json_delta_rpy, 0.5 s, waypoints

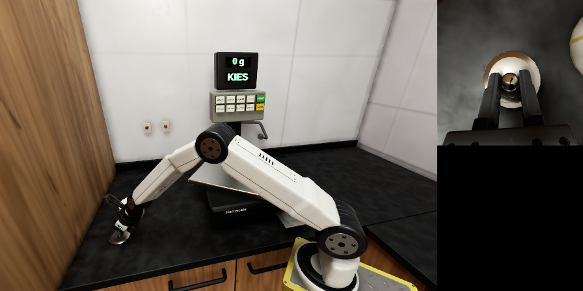R 730 153 27, 54 19 -82, 32 -95 0, 19. Camera 159 401 573, 49 -78 -39, -85 -53 0

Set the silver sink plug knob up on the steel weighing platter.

{"arm": {"position": {"x": -3.5, "y": -5.2, "z": 55.5}, "rotation": {"roll": 0.0, "pitch": -0.1, "yaw": 0.8}, "grip": 0.00}}
